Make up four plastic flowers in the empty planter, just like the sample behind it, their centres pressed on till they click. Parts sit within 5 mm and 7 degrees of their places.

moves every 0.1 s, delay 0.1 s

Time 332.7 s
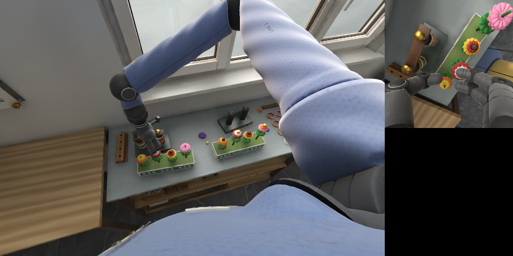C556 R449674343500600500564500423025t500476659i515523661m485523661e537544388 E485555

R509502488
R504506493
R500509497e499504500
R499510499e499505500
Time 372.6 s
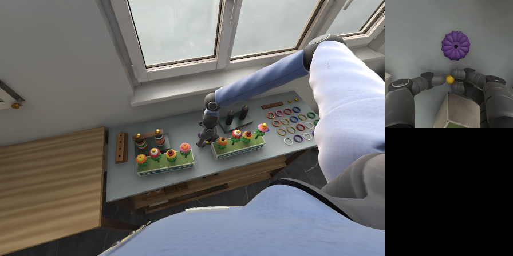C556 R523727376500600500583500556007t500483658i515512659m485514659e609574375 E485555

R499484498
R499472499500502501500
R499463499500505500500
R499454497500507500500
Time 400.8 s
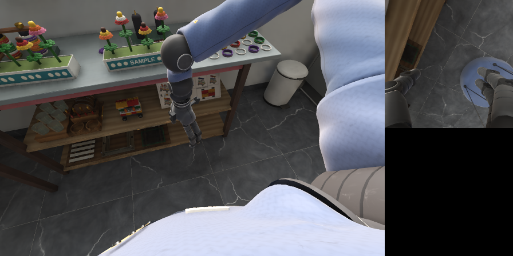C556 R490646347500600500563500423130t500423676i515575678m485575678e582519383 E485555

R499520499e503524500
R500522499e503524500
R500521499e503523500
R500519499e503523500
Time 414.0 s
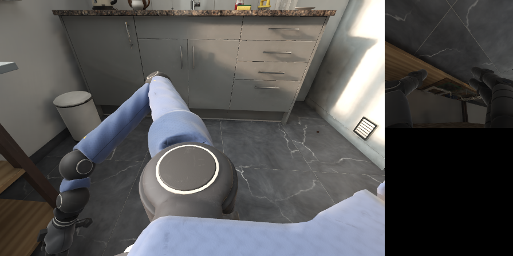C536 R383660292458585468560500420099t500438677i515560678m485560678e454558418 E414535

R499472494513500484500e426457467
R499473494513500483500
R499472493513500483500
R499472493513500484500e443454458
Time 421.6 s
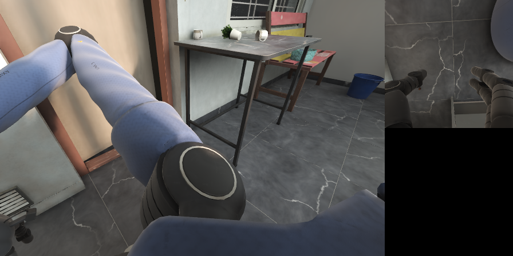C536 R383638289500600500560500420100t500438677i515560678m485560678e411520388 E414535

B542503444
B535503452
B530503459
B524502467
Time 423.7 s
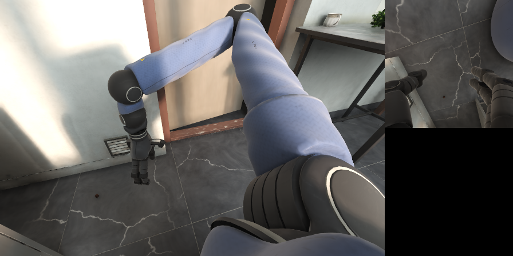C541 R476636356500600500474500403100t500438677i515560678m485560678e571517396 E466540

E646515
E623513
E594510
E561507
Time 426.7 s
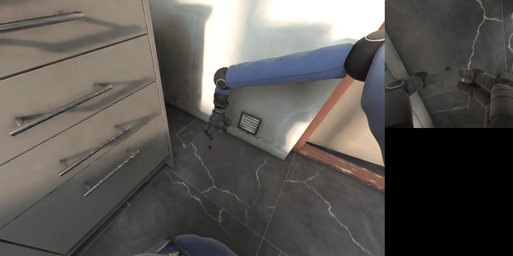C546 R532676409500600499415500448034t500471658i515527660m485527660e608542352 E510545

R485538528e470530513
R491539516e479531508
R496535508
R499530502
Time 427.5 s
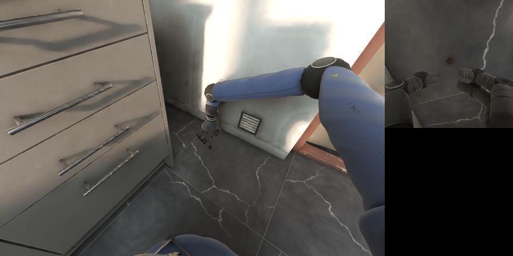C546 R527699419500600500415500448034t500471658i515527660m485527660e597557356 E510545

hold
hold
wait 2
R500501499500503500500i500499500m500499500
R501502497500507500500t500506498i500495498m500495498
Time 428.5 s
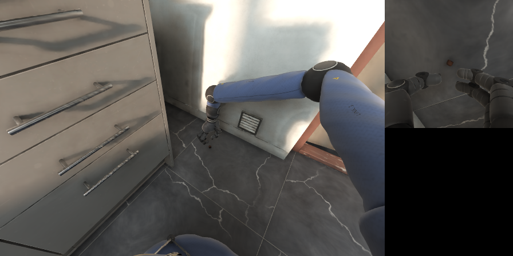C546 R528701418500600500409500459026t500475657i515524659m485523659e599560356 E510545

R501503497500509500500t500498501i500501501m500502501e501506499
R502503497500509500500i500501501
R502503497500509500500
R502504496500509500500
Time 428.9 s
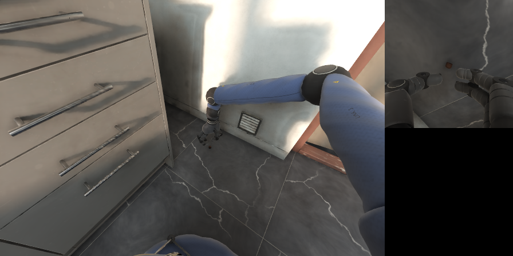C546 R529704417500600500404500471027t500474658i515524660m485524660e600564355 E510545

R502503497500509500500
R502503497500509500500
R501503497500508500500
R501502497500508500500
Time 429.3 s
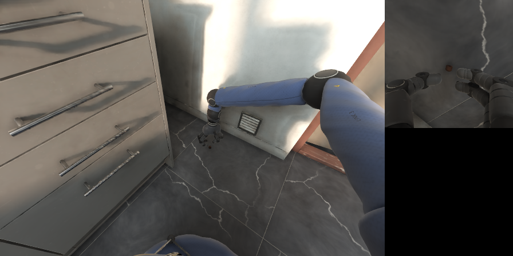C546 R529706416500600500401500484028t500474658i515524660m485524660e602566354 E510545

R501502498500509500500
R501503499500509500500
R501507498500507500500
R501510497500504500500
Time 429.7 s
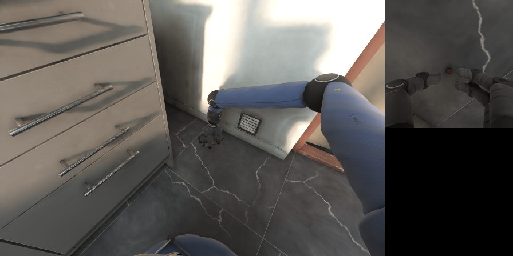C546 R530707415500600500400500495028t500474658i515524660m485524660e603568353 E510545

R501511497
R500510499
R500506500
hold
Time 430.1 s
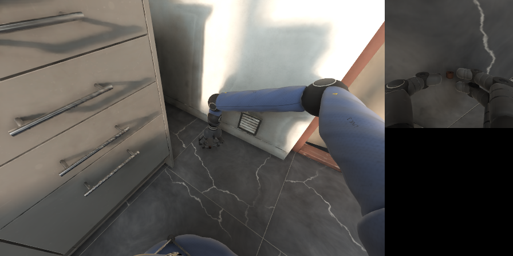C546 R530712414500600500400500499028t500474658i515524660m485524660e603573353 E510545

hold
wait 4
R500503500t500502500i500499500m500499500e495502502
R500506500t500504499i500497499m500497499
R500508500t500502500i500499500m500499500
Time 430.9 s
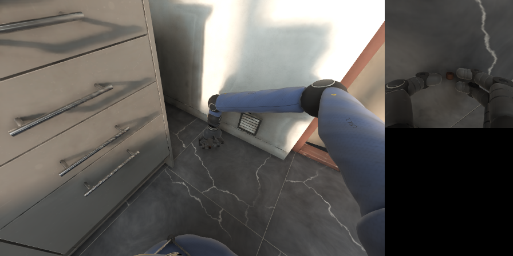C546 R530713414500600500400500498027t500475658i515524660m485524660e602573353 E510545

R500508500t500504499i500497499m500497499
Rt500500501i500499500m500499500
Rt500502499i500497499m500497499
Rt500498501i500501501m500501501
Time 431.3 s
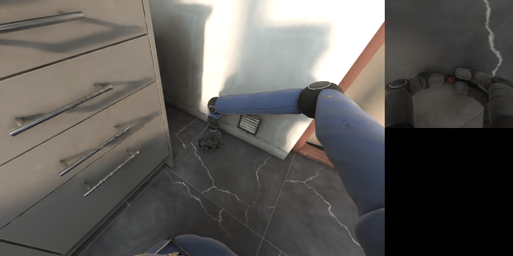C546 R530716414500600500400500498021t500478658i515522659m485522659e601574353 E510545

Rt500498501
hold
hold
R500501500t500498501
R500502500
Ri500502501
Rt500498502
hold
Rm500501501
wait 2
R501501500t500504501i500496501m500496501
R501500500
R500500500t500504500i500495500m500495500
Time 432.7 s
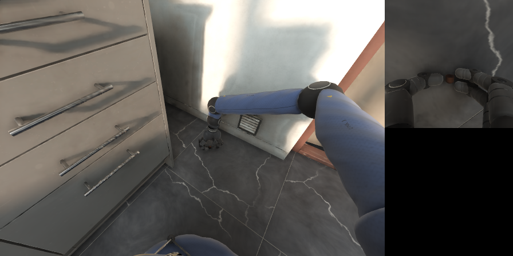C546 R530716414500600500400500499019t500479659i515520660m485520660e601574353 E510545

Rt500504500i500495500m500495500
R500500499i500495500m500495500
Rt500503500i500495500m500495500
Rt500503500i500495500m500495500
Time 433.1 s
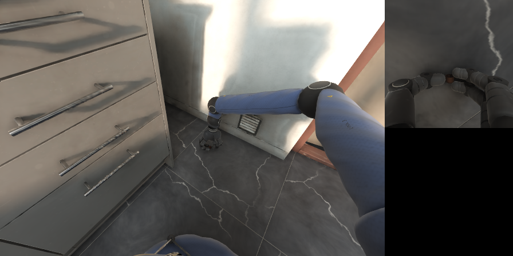C546 R530716414500600500400500499011t500482659i515515660m485515660e601574353 E510545

Rt500499500i500500499m500495500
Ri500501500m500495500
Rt500501499i500498499m500499499
Rt500503499i500497499
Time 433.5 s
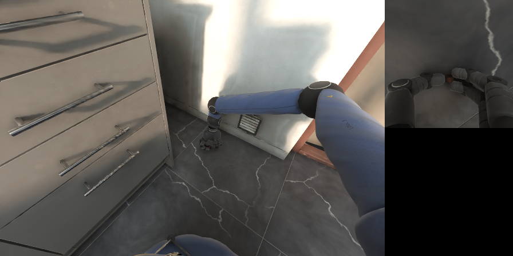C546 R530716414500600500400500498009t500481658i515515660m485511660e601574353 E510545

hold
Rm500498499
hold
R500499500
R500493500
R500487500
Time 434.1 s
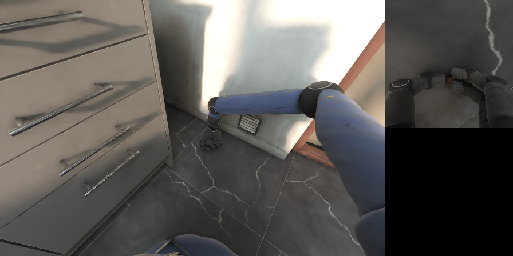C546 R530716414500600500400500498008t500482658i515514660m485512660e602574353 E510545

R499484499502501500500
R498485498505501500500
R498488497508500500500
R498490497511500500500
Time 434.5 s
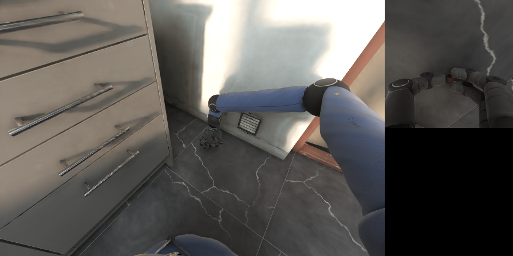C546 R530710414500600505400500499008t500482658i515514660m485512660e606570352 E510545

R497491495514500500500e519496493
R496490494516500500500e518496493
R496490494516500500500e517497493
R496493494513500501500
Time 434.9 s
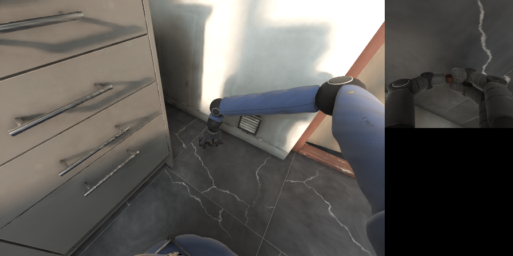C546 R529707413500598522400500499008t500482658i515514660m485512660e612568350 E510545

R498495496511500501500
R498496497509500500500
R498497497508500500500
R498498497508500500500
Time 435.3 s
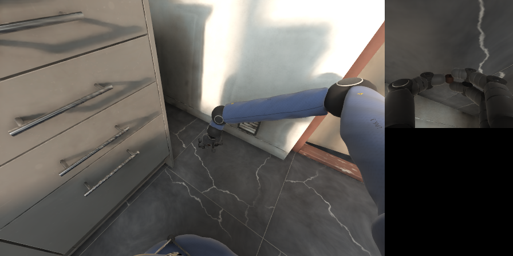C546 R527705411500592539400500499008t500482658i515514660m485512660e617569347 E510545

R499499497507500500500
R498499497507500500500
R498498498507500500500
R498498498507500500500e503502499
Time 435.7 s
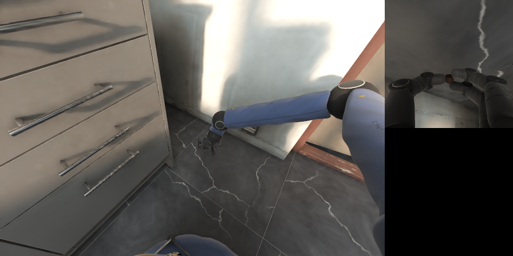C546 R526705410500588548400500499008t500482658i515514660m485512660e619571346 E510545

R499499498507500500500
R498499498507500500500
R498500497507500500500
R498499498507500500500
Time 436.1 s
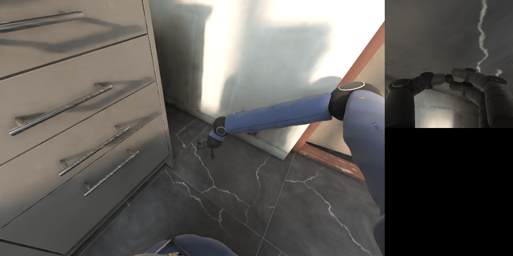C546 R526704410500583556400500499008t500482658i515514660m485512660e620572346 E510545

R498500498508500501500
R498501497509500501500
R498502496509500500500
R497502496510500500500
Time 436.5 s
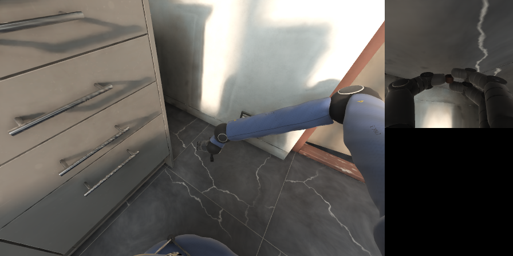C546 R525705409499576565400500499008t500482658i515514660m485512660e621574345 E510545

R497502497510500500500e493500504
R498502497510500500500
R498501498510499500500e492499504
R498502497509499501500
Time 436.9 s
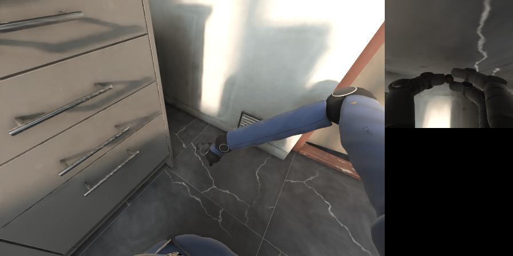C546 R524706408500566575400500499008t500482658i515514660m485512660e618575346 E510545

R499502497509500501500e486498507
R499502498509500500500e483500508
R499506498
R499509499503500500500e492508502
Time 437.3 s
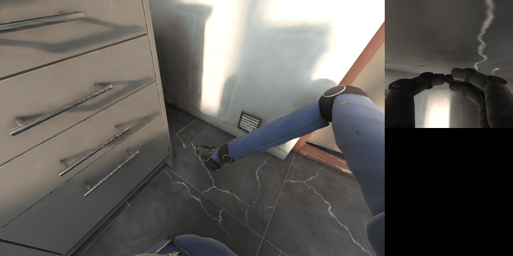C546 R523707407499557582400500499008t500482658i515514660m485512660e613575348 E510545

R499509499
R499509499e499512498
Re501508498
hold
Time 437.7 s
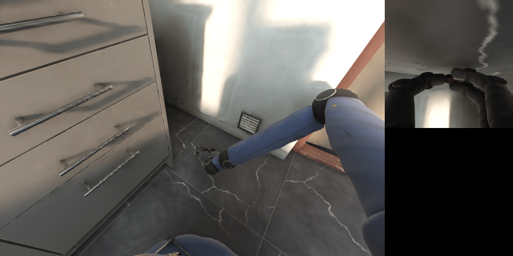C546 R523711407499556583400500499008t500482658i515514660m485512660e613579348 E510545

hold
Rt500503499i500497499m500499500
hold
R500499500
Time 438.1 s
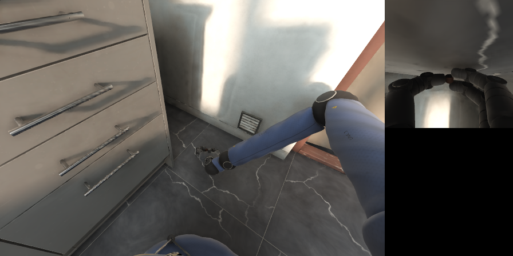C546 R523711407499556583400500499007t500483658i515513660m485512660e613579348 E510545

hold
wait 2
R500500500
Re505508496
hold
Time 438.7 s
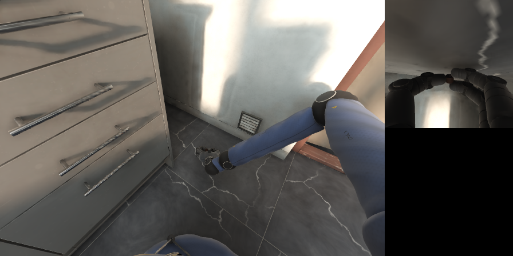C546 R523711407499556583400500499007t500483658i515513660m485512660e612579348 E510545

hold
R500499500
hold
hold
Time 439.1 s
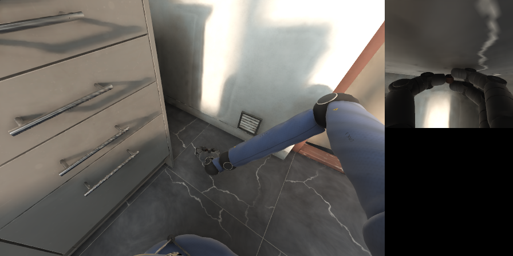C546 R523712407499556583400500499007t500483658i515513660m485512660e614581347 E510545

hold
Rt500502499i500498499m500498499
Rt500499499i500501499m500502499
Rt500495500i500507500m500508499
Rt500492501i500510500m500512500
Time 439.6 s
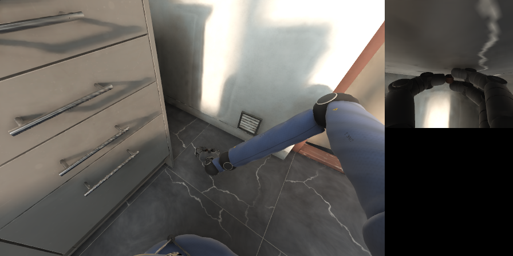C546 R523712407499556583400500499011t500481658i515515659m485514660e614581347 E510545

Rt500493501i500510501m500511501
hold
Ri500503500m500502500
hold
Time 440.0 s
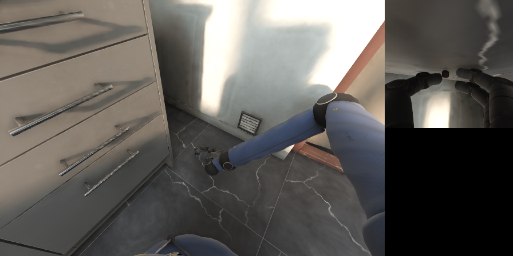C546 R523712407499556583400500499028t500474659i515525660m485524660e614581347 E510545

hold
hold
hold
hold
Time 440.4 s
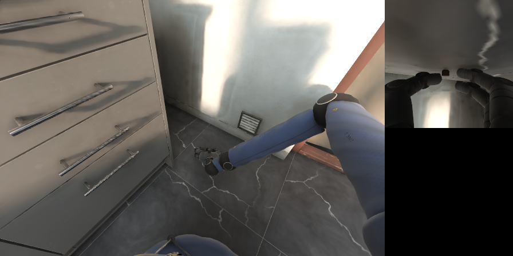C546 R523712407499556583400500499028t500474659i515525660m485524660e614581347 E510545

hold
hold
hold
hold
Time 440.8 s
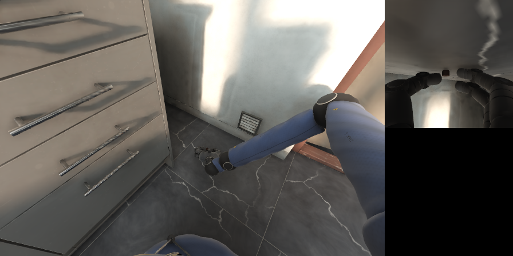C546 R523712407499556583400500499028t500474659i515525660m485524660e614581347 E510545

hold
hold
hold
hold
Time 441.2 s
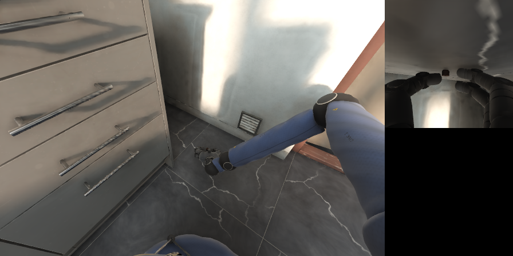C546 R523712407499556583400500499028t500474659i515525660m485524660e614581347 E510545

hold
hold
hold
hold
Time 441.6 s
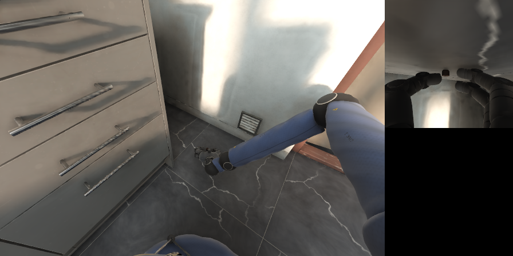C546 R523712407499556583400500499028t500474659i515525660m485524660e614581347 E510545

hold
hold
hold
hold
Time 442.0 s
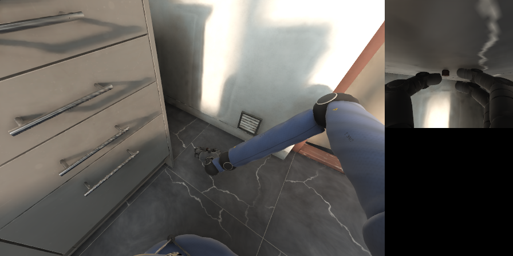C546 R523712407499556583400500499028t500474659i515525660m485524660e614581347 E510545

hold
hold
hold
hold
